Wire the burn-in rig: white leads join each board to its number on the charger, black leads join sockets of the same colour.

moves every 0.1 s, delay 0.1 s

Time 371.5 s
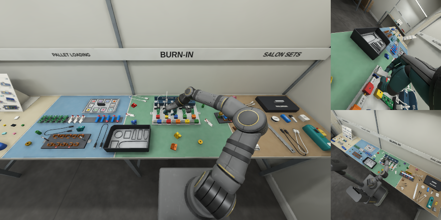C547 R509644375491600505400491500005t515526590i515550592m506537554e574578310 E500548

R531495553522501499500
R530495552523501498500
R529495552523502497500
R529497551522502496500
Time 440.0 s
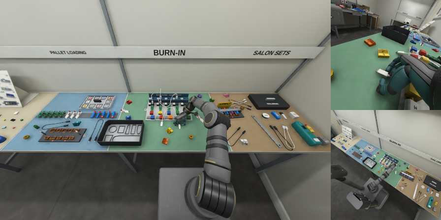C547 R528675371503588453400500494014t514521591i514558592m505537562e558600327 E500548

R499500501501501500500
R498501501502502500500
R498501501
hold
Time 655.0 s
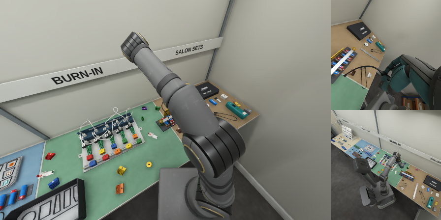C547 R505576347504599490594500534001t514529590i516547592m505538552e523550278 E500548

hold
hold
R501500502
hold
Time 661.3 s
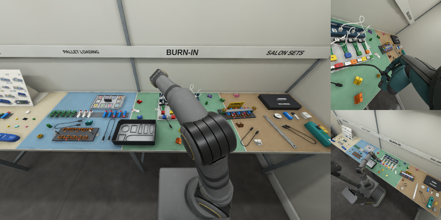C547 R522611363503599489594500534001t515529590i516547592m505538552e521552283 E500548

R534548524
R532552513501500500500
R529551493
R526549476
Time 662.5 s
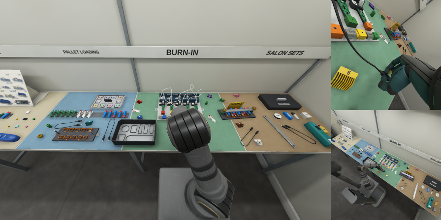C547 R547663349504599490594500533001t515529590i516547591m505538552e513558291 E500548

R502524496
R501516499
R501509500
hold
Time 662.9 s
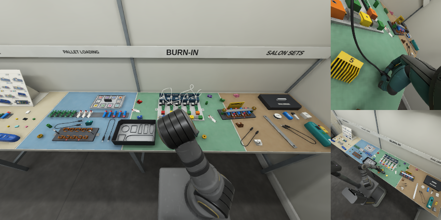C547 R548673346504599490594500533001t515529590i516547591m505538552e508563295 E500548

hold
hold
hold
hold
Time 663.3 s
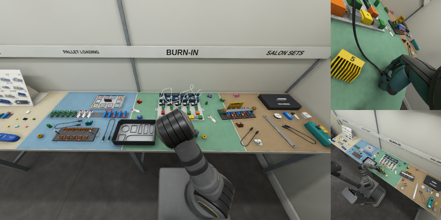C547 R548674346503599490594500533001t515529590i516547591m505538552e508564296 E500548

Rt501507498i501492495
Rt499500500i500499500
Rt500499500i500501500
Rt500499500i500502500
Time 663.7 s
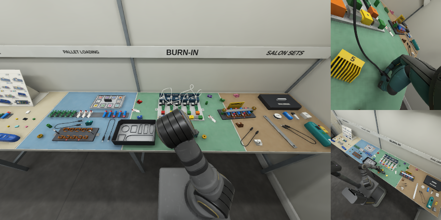C547 R548674346503599490594500533002t515528590i515547592m505538552e508564296 E500548

Rt500498499i500502499
Rt500497499i500502499
Rt500495500i500506500m500499504
Rt499497501m500500505
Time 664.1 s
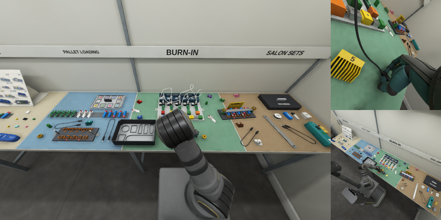C547 R548674346503599490594500533006t515525590i515550591m505538552e508564296 E500548

Rt499500501m500500505
Ri499501500m500500505
Rt500501500m500500505
Rm500500504
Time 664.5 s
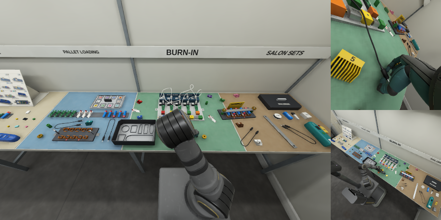C547 R548674346503599490594500533010t514523591i515555592m505537558e508564296 E500548

R501494500
R500484500
R500478501497497500500
R500481502491494499500
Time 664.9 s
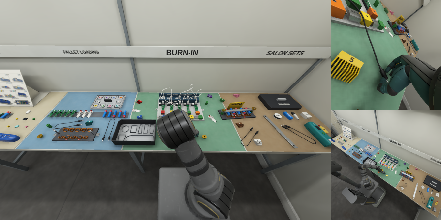C547 R548672346503599490594500533010t514524590i514555592m505537562e509563295 E500548

R500487503486490498500
R500492504482488497500
R500493504481487498500
R500494504481487499500
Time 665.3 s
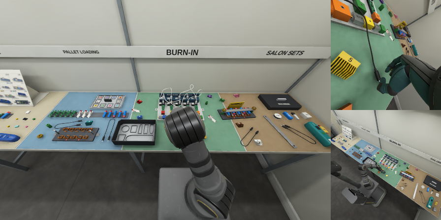C547 R547667347507597477591503542010t514524590i514555592m505537562e513560294 E500548

R500494503481487500500
R500494503481487501500
R499495503481488502500
R499495504481488503500
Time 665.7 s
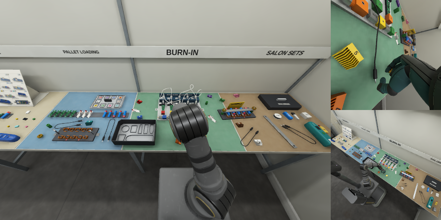C547 R547664347514589456583514554010t514524590i514555592m505537562e516560298 E500548

R499495504482488503500
R499495504482487504500
R499495503482487505500
R499495503482488506500
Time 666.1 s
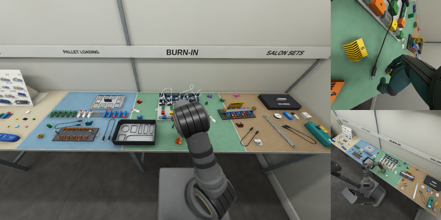C547 R547662348519578440573530561010t514524590i514555592m505537562e519562302 E500548

R499495504482488507500
R499495504482488508500
R499495504483488508500
R499495503483488509500
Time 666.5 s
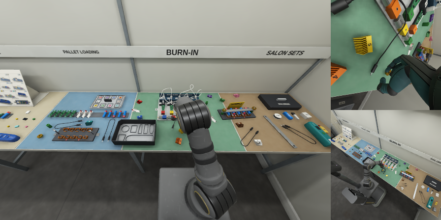C547 R547660349523564427560550563010t514524590i514555592m505537562e522564306 E500548

R499496503484488510500
R500495503484488511500
R499495503484488511500
R499495503485487511500
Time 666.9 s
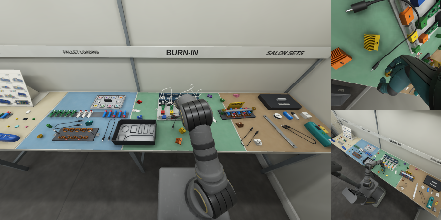C547 R546658349528551419544568558010t514524590i514555592m505537562e525567310 E500548

R499495503485488512500
R499495502486488513500
R499495502486488514500
R499495502487488514500
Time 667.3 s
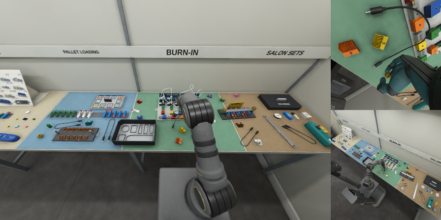C547 R546656350534540415524583549010t514524590i514555592m505537562e528569313 E500548

R499495502487488515500
R499495502488488515500
R499495502489489516500
R498495503489489516500
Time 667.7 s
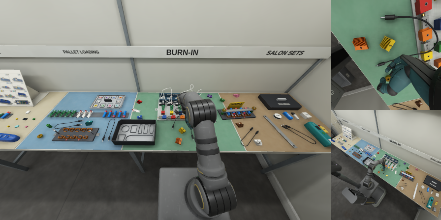C547 R545654351541533415502593537010t514524590i514555592m505537562e531572316 E500548

R499495502490489517500
R499495502490489517500
R499494502491489517500
R499494502492489518500
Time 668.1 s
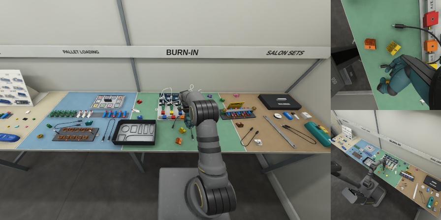C547 R545652352546532417478595524010t514524590i514555592m505537562e535574318 E500548

R499495502493489518500
R499494502494489519500
R499494502494489519500
R499494502494489519500
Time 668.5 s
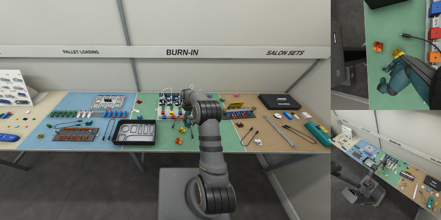C547 R544650353550535421455589511010t514524590i514555592m505537562e539576320 E500548

R499495503495489519500
R498495503496489519500
R499496503497489520500
R499499503498490520500
